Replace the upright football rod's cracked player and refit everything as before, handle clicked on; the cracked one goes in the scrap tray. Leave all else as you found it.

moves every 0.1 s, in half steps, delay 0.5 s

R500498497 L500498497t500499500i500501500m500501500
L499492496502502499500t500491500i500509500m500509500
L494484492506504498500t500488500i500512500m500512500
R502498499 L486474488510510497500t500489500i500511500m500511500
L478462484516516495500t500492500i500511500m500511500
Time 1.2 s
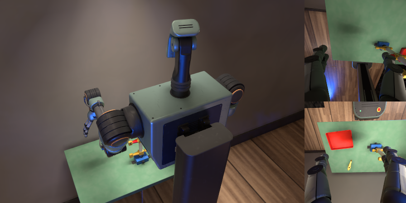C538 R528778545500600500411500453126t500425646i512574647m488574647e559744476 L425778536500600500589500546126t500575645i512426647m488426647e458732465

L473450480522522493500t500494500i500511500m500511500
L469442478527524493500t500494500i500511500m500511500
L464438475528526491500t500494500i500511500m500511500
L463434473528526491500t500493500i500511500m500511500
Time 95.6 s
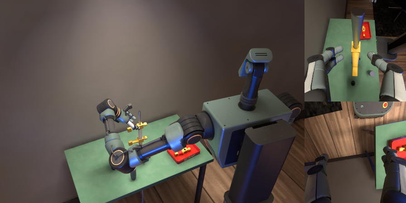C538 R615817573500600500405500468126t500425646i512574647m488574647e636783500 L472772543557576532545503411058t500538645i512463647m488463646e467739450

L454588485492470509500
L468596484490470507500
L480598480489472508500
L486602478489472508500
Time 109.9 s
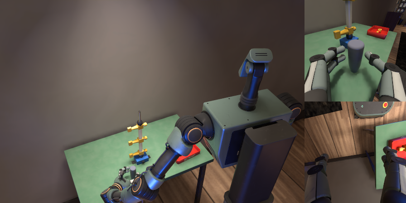C538 R615817573500600500405500468126t500425646i512574647m488574647e636783501 L471838510544525586589500454043t500530645i512470647m488470647e493765433

Lt500499500i500501500m500501500
Lt500484494i500511496m500512496
L502496499t500469485i500523491m500524491
L502486499t500461477i500531486m500532486
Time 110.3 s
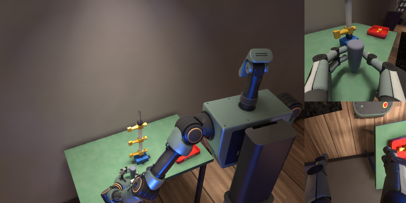C538 R615817573500600500405500468126t500425646i512574647m488574647e636783501 L472838510544526586589500454034t500525645i512475647m488475647e493765433

L500470500500502500500t500462478
L495442506500508500500t500463479
L485420514500512500500i500531487
L473406525500516500500
L466402535500518500500
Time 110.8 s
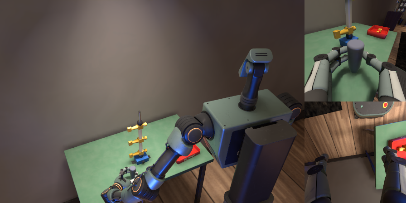C538 R615817573500600500405500468126t500425646i512574647m488574647e636783501 L472838510544526586589500454029t500523644i512477646m488476646e493765432

L463400540500518500500
L462400543503518500500
L462402543503518500500
L462400546500518500500
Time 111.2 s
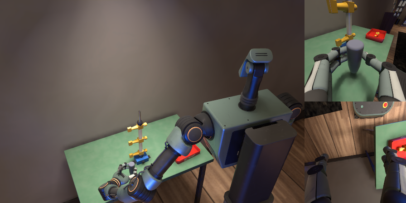C538 R615817573500600500405500468126t500425646i512574647m488574647e636783501 L469826512549526583586500449028t500522644i512477646m488476646e486756427

L466402545500516500500
L469400548500516500500
L475402546502516499500
L479396548502516499500
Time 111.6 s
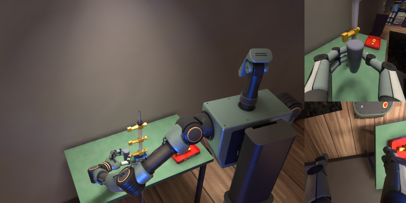C538 R615817573500600500405500468126t500425646i512574647m488574647e636783501 L461805521560526576578500438028t500522644i512477646m488476646e476747433

L487396547500516500500
L495394546500518500500
L505394544500518500500
L518396541502518499500
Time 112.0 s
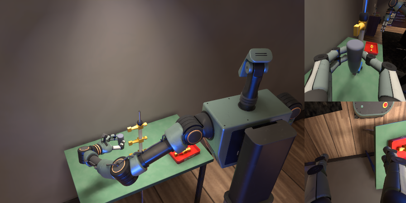C538 R615817573500600500405500468126t500425646i512574647m488574647e636783501 L455788529568526569571500430028t500522644i512477646m488476646e471744440

L536396535503520500500
L556404528501520502500
L575416517500518500500
L588432507500518500500
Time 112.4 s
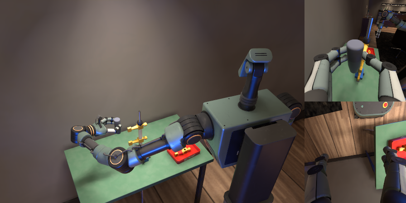C538 R615817573500600500405500468126t500425646i512574647m488574647e636783500 L451764540577526559561499421028t500522644i512477646m488476646e467742457

L592450499502518499500
L585466494502514499500
L564482492502512499500
L541492492500508500500
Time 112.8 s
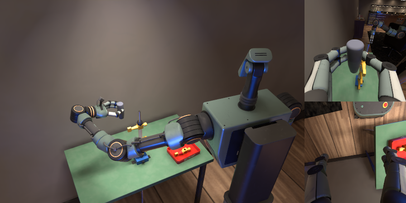C538 R615817573500600500405500468126t500425646i512574647m488574647e636783500 L459744547584526547549500413028t500522644i512477646m488476646e466740463

L519498496500504500500
hold
hold
hold
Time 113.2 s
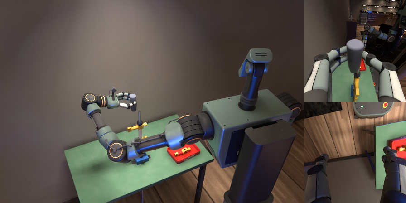C538 R615817573500600500405500468126t500425646i512574647m488574647e636783500 L477735547589526537539500408028t500522644i512477646m488476646e466740460

L503498498
L505502496
L508506497500502503500
L508508497
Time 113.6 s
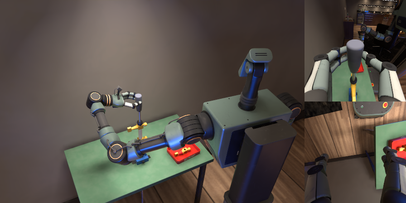C538 R615817573500600500405500468126t500425646i512574647m488574647e636783500 L480735546590526535536500407028t500522644i512477646m488476646e466740459

L504508499
L503508498
L503508498
L503506498
Lt500464480i500531486m500532486
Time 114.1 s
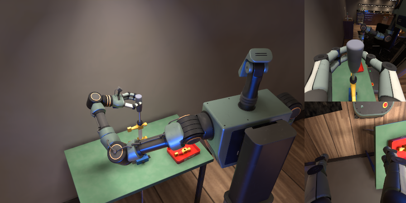C538 R615817573500600500405500468126t500425646i512574647m488574647e636783500 L481736546590527534535500406028t500522644i512477646m488476646e467741459

hold
hold
L503508498
L503520498
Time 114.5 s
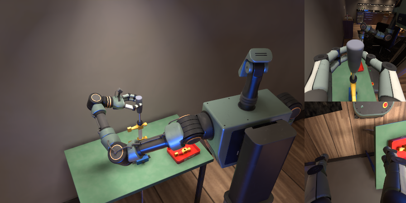C538 R615817573500600500405500468126t500425646i512574647m488574647e636783500 L481738546590527534535500406028t500522644i512477646m488476646e467742459

L503536498
L502544499
L502542499
L503532498
L503524498
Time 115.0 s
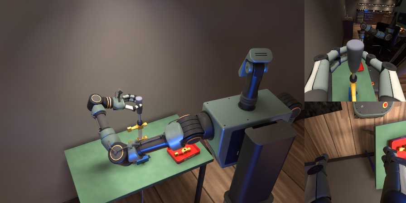C538 R615817573500600500405500468126t500425646i512574647m488574647e636783500 L481741546590527534535500406028t500522644i512477646m488476646e468743459

L503520498
L503516498
L503514498
L502518499
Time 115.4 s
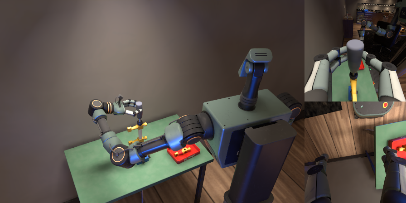C538 R615817573500600500405500468126t500425646i512574647m488574647e636783500 L481750546590527534535500406028t500522644i512477646m488476646e470746459

L500522500
L499524498
hold
L500520497
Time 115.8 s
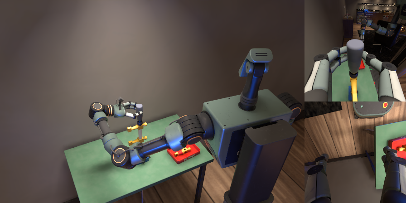C538 R616817573500600500405500468126t500425646i512574647m488574647e636783500 L481752546590526534535501406028t500522644i512477646m488476646e470747459

hold
hold
L500514497
L500506497
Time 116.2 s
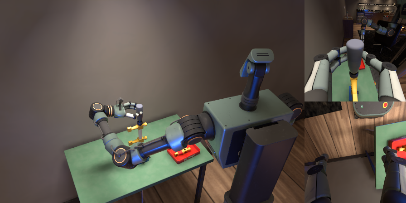C538 R616817573500600500405500468126t500425646i512574647m488574647e636783501 L481752546590526534535502406028t500522644i512477646m488476646e471748460

L500500497
L500494497
hold
L502494496t500463479i500530487m500531487
hold
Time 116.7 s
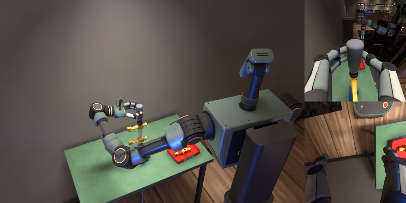C538 R616817573500600500405500468126t500425646i512574647m488574647e636783501 L481752546590526534535501406028t500522644i512477646m488476646e471748460

hold
Lt500480492i500516495m500517495
L500494497500498500500t500501500i500501500m500501500
Lt500501500i500499500m500499500
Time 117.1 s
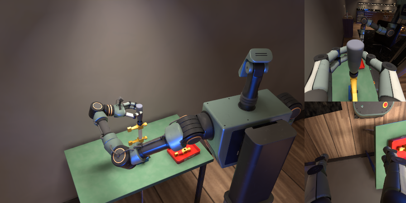C538 R615817573500600500405500468126t500425646i512574647m488574647e636783500 L481752546590527534535500406028t500522644i512477646m488476646e470747459

Lt500502500i500498500m500498500
Lt500502500i500497500m500497500
Lt500508500i500493500m500493500
L494494495t500517501i500484500m500484500
L480492490t500519501i500483500m500483500
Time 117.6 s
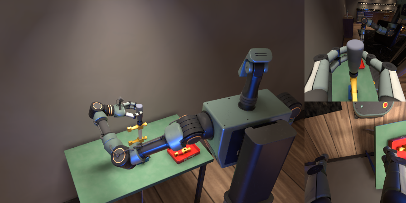C538 R615817573500600500405500468126t500425646i512574647m488574647e636783500 L481752546590527535536500407032t500524644i512476646m488475646e470747458

L461488477501502502500
L444486462
L436492440
L440500422
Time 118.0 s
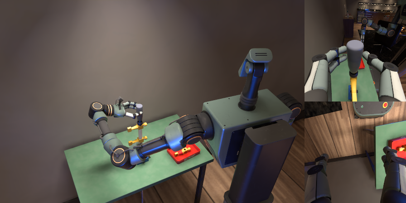C538 R615817573500600500405500468126t500425646i512574647m488574647e636783500 L481751546590527535536500407043t500530645i512470647m488470647e470746458

L451510417
L460514423500500500500
L473514443
L484508465
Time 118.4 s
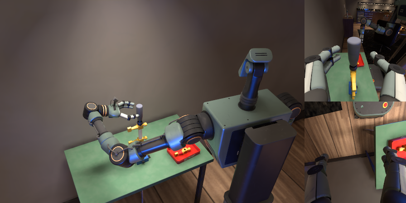C538 R615817573500600500405500468126t500425646i512574647m488574647e636783500 L471749540590527534535501406073t500546645i512455647m488455647e467741457

L495502484
L501498494
hold
hold
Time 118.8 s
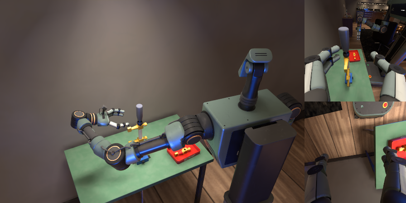C538 R615817573500600500405500468126t500425646i512574647m488574647e636783500 L460752524590527535536501407074t500546645i512455647m488455647e464733447

hold
hold
L504498499
hold
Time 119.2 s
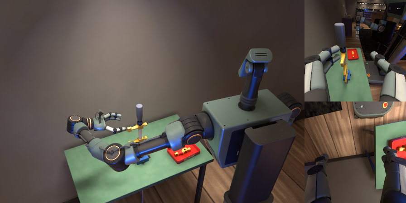C538 R615817573500600500405500468126t500425646i512574647m488574647e636783501 L459753522590527534535501407074t500546645i512455647m488455647e464733447

hold
hold
L503498498
hold
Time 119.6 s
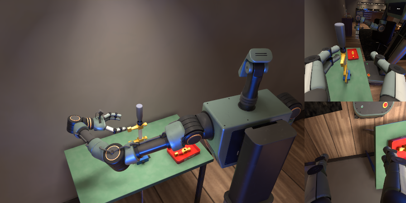C538 R615817573500600500405500468126t500425646i512574647m488574647e636783500 L459753522590527534535501406074t500546645i512455647m488455647e464733447

hold
hold
hold
hold
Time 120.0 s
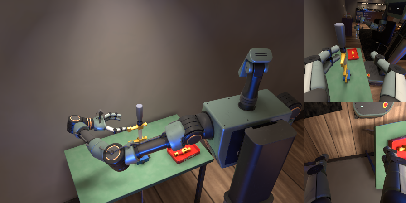C538 R615817573500600500405500468126t500425646i512574647m488574647e636783500 L459753522590527534535501406074t500546645i512455647m488455647e464733447

done
